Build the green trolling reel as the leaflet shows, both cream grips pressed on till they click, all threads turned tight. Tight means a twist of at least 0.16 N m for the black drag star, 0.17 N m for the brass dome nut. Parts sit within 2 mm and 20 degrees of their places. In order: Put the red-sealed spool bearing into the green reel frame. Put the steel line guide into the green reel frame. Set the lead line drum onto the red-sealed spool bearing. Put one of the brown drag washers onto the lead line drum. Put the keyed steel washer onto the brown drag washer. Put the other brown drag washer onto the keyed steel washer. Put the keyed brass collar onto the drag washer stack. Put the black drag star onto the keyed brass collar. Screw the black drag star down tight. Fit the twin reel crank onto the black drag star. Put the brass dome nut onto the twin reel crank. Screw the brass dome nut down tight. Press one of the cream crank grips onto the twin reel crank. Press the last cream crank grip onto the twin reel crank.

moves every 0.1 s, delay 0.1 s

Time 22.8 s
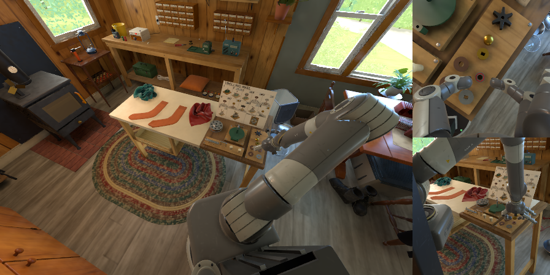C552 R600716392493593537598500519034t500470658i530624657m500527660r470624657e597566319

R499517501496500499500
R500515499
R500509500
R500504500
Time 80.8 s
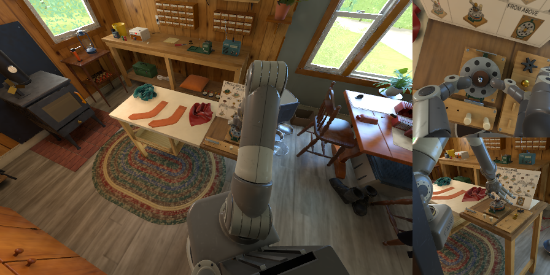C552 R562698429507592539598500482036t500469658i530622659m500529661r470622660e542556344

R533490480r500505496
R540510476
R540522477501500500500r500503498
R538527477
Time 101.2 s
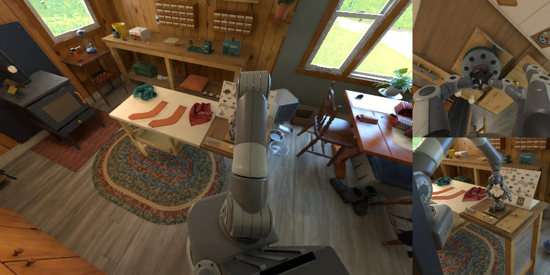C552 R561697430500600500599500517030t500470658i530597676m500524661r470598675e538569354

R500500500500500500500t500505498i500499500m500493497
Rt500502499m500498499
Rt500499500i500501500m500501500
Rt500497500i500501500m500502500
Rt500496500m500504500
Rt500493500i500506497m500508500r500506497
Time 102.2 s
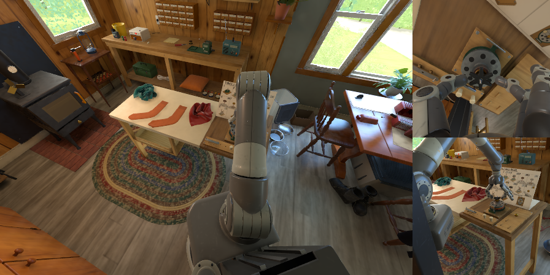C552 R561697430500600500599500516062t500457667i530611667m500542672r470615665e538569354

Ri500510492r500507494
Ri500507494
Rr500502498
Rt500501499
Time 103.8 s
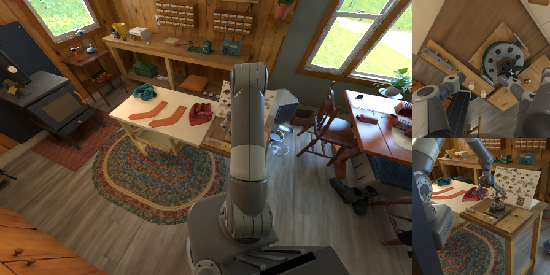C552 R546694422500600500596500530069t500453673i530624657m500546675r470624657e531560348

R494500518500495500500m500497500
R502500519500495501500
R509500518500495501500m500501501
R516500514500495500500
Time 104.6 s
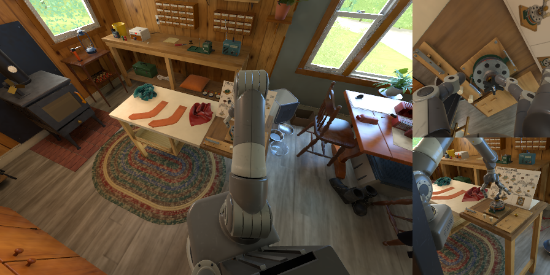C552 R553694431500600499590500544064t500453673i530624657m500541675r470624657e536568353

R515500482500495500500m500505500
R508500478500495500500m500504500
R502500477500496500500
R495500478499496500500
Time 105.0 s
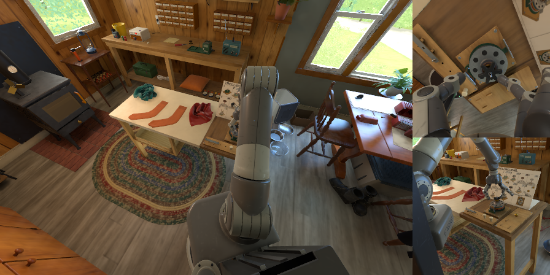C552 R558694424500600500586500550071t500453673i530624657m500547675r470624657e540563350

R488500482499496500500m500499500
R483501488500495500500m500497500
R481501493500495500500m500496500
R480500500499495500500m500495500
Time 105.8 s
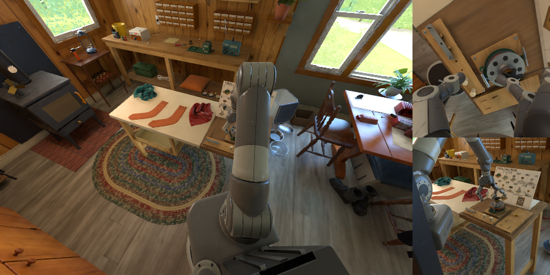C552 R546695421500600500578500562066t500453673i530624657m500542675r470624657e536559347

R505500519500495500500
R513500516500495500500m500502500
R518501512500495500500m500504500
R522501505500495500500m500505500
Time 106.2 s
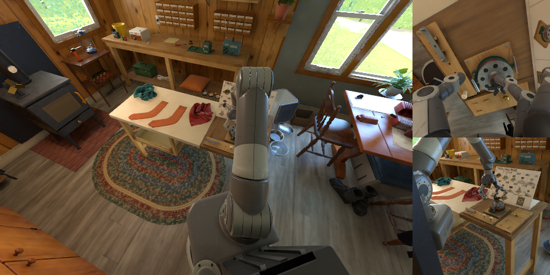C552 R549694428501600499573500568063t500453673i530624657m500539675r470624657e537564351

R523500499500495500500m500506500
R521499491501496500500m500506500
R517500485501496500500
R512500480500495500500m500504501
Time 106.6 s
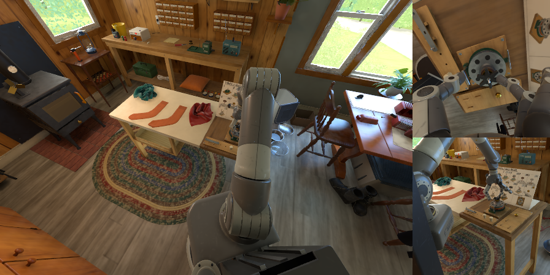C552 R558695426501600500568499573068t500453673i530624657m500545674r470624657e542565350

R506501478499495501500m500502501
R499501478499496500500
R492501480500496500500m500499500
R485500485500496500500m500497500
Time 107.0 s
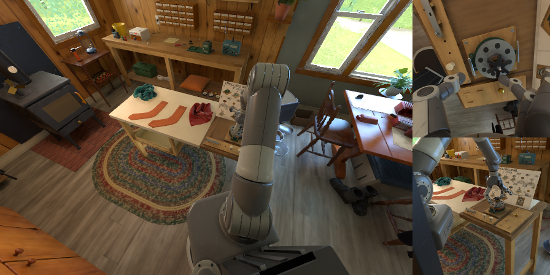C552 R559695417501600500562499578072t500453673i530624657m500549675r470624657e545560346

R482500490499495500500m500496500
R480500498499495500500m500494500
R481501503499496500500m500494500
R488501504500497501500m500495500
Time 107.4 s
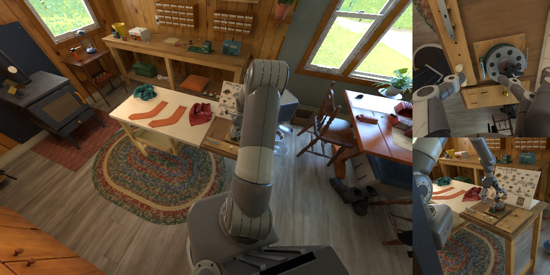C552 R552695414501600500557499582069t500453673i530624657m500546675r470624657e542556344

hold
R501499501m500499500
Rm500501500
R499500501m500502500
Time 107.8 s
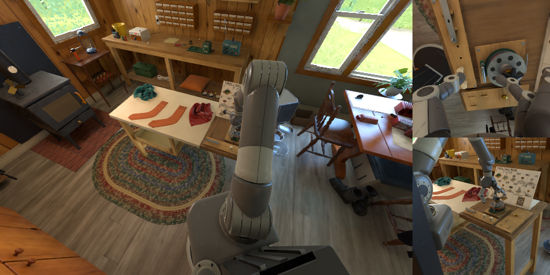C552 R550695415500600500555500583066t500453673i530624657m500542675r470624657e541557345

R495500507500498500500
R492500515500496500500m500503500
R496500519500495500500
R503500520500495499500m500504500
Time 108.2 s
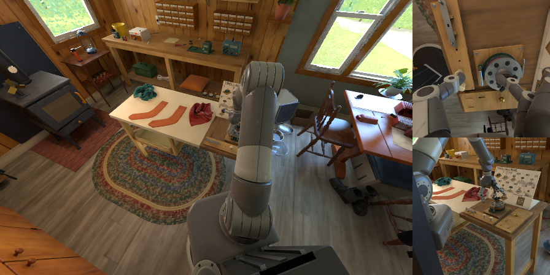C552 R548695419500600500552500585066t500453673i530624657m500542675r470624657e541558346

R511501518500495500500
R516501515500495500500
R521500508500495500500m500505501
R523499502500495500500
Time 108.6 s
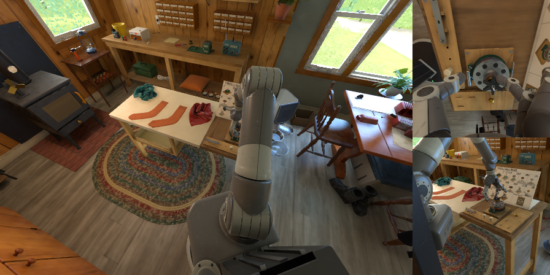C552 R553695426500600499545500589067t500453673i530624657m500544675r470624657e543564350

R523500494500496500500
R520501489501496500500m500502500
R515501483500495500500
R508500480500495500500
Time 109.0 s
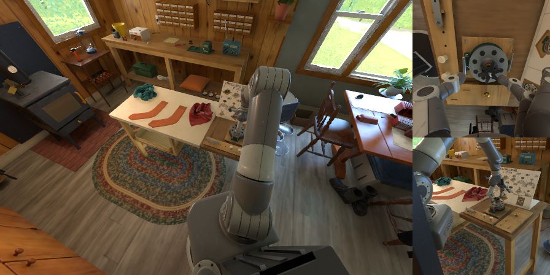C552 R562695423500600500538500592071t500453673i530624657m500548675r470624657e548563348

R501500479500496500500m500498500
R495500479500496500500m500497500
R489500483499495500500m500495500
R484500488499495500500e498494495
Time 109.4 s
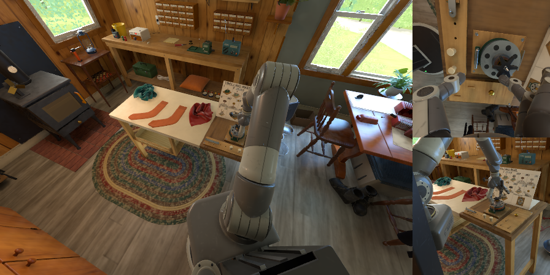C552 R562695414500600501531499595073t500453673i530624657m500549675r470624657e550558344

R481501495499495500500m500494499
R481501501499495500500m500494499
R482501509500495500500
R486500515500495500500
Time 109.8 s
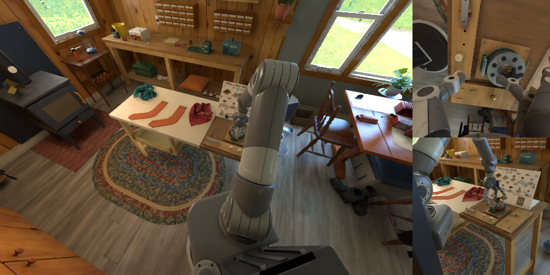C552 R555695413500600500524500597065t500453673i530624657m500542674r470624657e548556343

R493500519500495500500
R500500520500495500500m500502501
R507500520500495500500m500504501
R514501517500495500500
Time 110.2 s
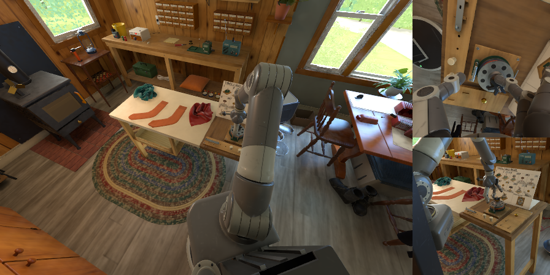C552 R552695421501600500517500599062t500453673i530624657m500539674r470624657e546560346

R520501512500495500500m500506502
R522501507500495500500m500507501
R515501507500493500500m500506501
R506502508500491500500
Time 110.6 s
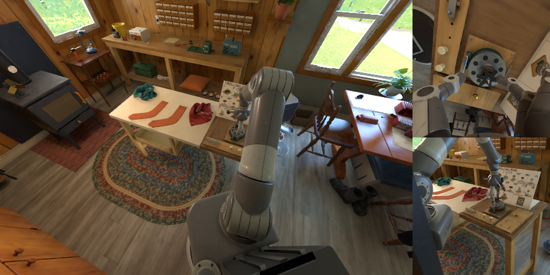C552 R560695426501600500508500600068t500453673i530624657m500545675r470624657e550564349

R501508510500489500500
R500513509500489500500m500499500
R500510505500494500500m500498500
hold
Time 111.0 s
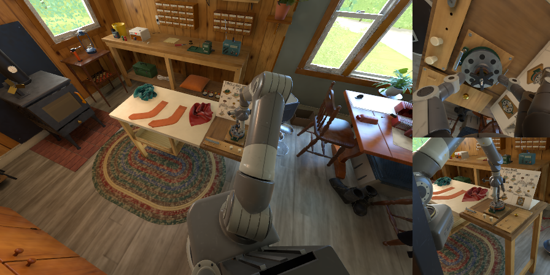C552 R561699430500600499493501600070t500453673i530624657m500547676r470624657e553569351

hold
hold
Rt500503496m500495494
Rt500505493m500494493
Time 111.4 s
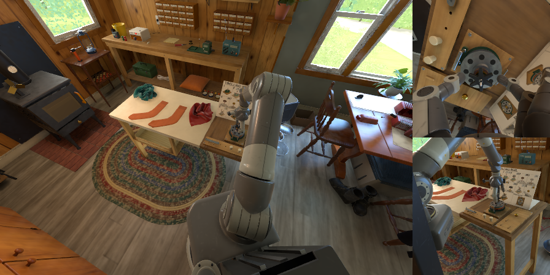C552 R561699430500600500493500600068t500453673i530624657m500545675r470624657e553570352

Rt500505492m500495492
Rt500504493m500496493
Rm500496492
Rt500501497m500496494
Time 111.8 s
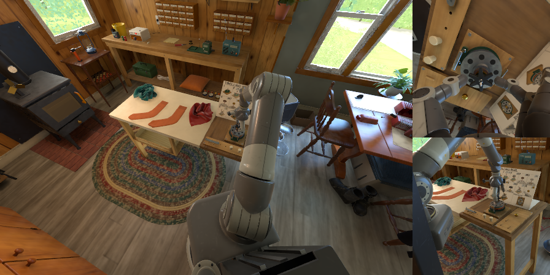C552 R561699430501600500493500600053t500460664i530624657m500537665r470624657e553570352

Rt500501497m500496496
Rt500502496m500496498
Rt500503497m500495500
Rt500503498m500495500
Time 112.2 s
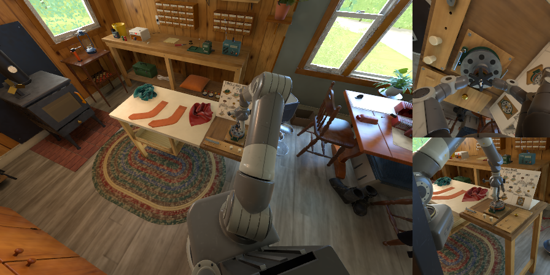C552 R561699430501600500493500600046t500463659i530624657m500532660r470624657e553570352

Rt500503500m500495500
Rt500503500m500495500
Rm500495500
Rt500506500m500499500
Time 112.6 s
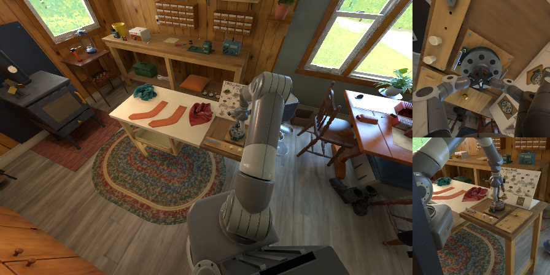C552 R561699430500600500493500600037t500466658i530624657m500526660r470624657e553570352

Rt500501500m500499499
Rt500503499i500498502m500496498r500498502
Rt500503498i500493506m500493497r500493506
Rt500502499m500495498r500493506
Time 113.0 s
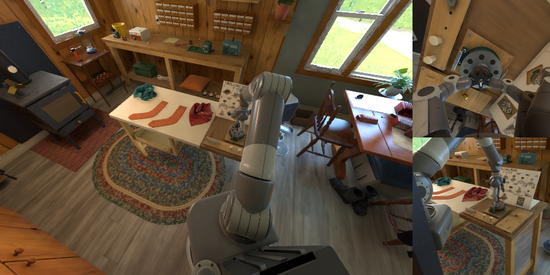C552 R561699430501600500493500600033t500469657i530623658m500525660r470623658e553570352

R500500499500502500500t500503500i500492506m500495499r500492506
R500500499500512500500t500503500i500492506r500492506
R500500499500523500500i500492506m500494498r500492506
R500501500500532500500t500503499i500492505m500493497r500492505
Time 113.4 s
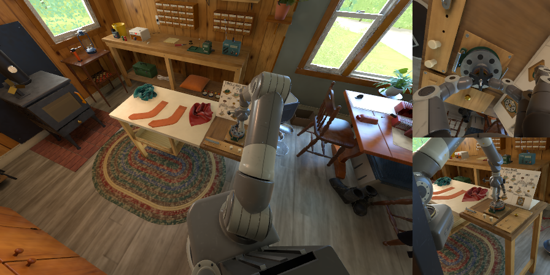C552 R561699430500600500505500600031t500470658i530613666m500524660r470613666e552570352

R500501500500537500500t500504498i500492505m500491496r500492505
R500501500500534500500t500505498i500492505m500490496r500492505
R500500500500528500500i500492505m500489496r500492505
R500500500500522500500t500506497i500493504m500488495r500493504
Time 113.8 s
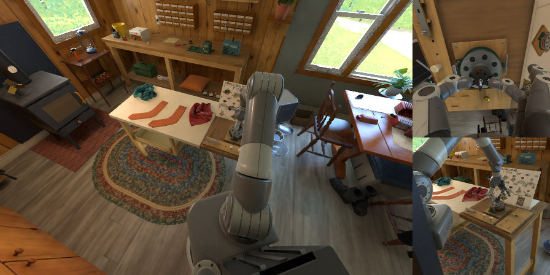C552 R561699430500600499554500584031t500470658i530604672m500524660r470604672e547570353

R499501500500518500500t500505498m500490496
R499501499500516499500t500506497m500489495
R499500499500515500500t500507497i500498500r500498501
R499500500500510500500
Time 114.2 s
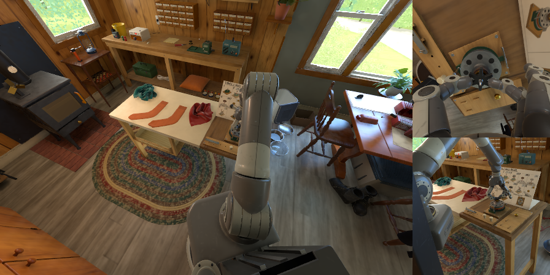C552 R561699430500600500575500566031t500470658i530598675m500524660r470598675e544570353

Ri500498501
hold
hold
R499501500500504500500
R499501500500507500500
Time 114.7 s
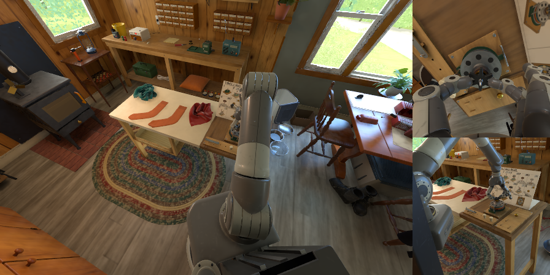C552 R561699430500600500578500563031t500470658i530596676m500524660r470597676e543570354

hold
R500501500500505500500
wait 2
Rt500503499m500493498
Rt500501500m500499500
